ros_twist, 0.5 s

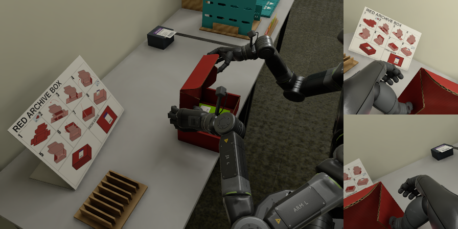R 589 -133 966, 42 77 -49, 89 -46 4, 55, tips 15 12 124, 21 82 125, 4 82 126, -13 83 122, -28 84 109. L 575 141 966, 49 -72 -49, -84 -54 -4, 55, tips 16 -11 124, 21 -82 126, 4 -82 125, -13 -82 122, -27 -84 109. Base. Camera 255 804 1647, 35 -63 -69, -89 -46 -3

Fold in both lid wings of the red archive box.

right_twist: {linear: {x: 0.004, y: 0.018, z: 0.000}, angular: {x: 0.00, y: 0.00, z: 0.20}}
right_gripper: {position: 0.045}
right_thumb: {thumb_x: -0.002, thumb_y: 0.012, thumb_z: 0.001}
right_index: {index_x: 0.000, index_y: -0.010, index_z: 0.000}
right_middle: {middle_x: 0.000, middle_y: -0.010, middle_z: 0.001}
right_ring: {ring_x: 0.000, ring_y: -0.010, ring_z: 0.000}
right_little: {little_x: 0.000, little_y: -0.012, little_z: 0.000}
left_twist: {linear: {x: 0.006, y: -0.019, z: 0.001}, angular: {x: 0.00, y: -0.02, z: -0.20}}
left_gripper: {position: 0.045}
left_thumb: {thumb_x: -0.001, thumb_y: -0.012, thumb_z: 0.000}
left_index: {index_x: 0.000, index_y: 0.011, index_z: 0.000}
left_middle: {middle_x: 0.000, middle_y: 0.009, middle_z: 0.000}
left_ring: {ring_x: 0.000, ring_y: 0.010, ring_z: 0.000}
left_little: {little_x: 0.000, little_y: 0.012, little_z: 0.000}
cmd_vel: {linear: {x: 0.000, y: 0.000}, angular: {z: 0.000}}
